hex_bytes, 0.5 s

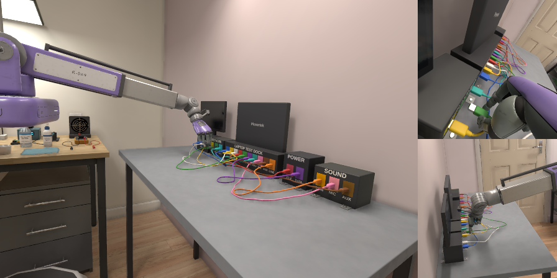R 5 192 1085, 17 98 14, 48 4 -88, 0, tips 16 36 122, 16 60 122, 7 32 69, -8 29 64, -16 31 56. Base. Camera 248, 1 14 99, 100 -5 0

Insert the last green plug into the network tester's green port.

86E7F582082F7F9829FFF800800800800800800800800800800800800800800800800800800
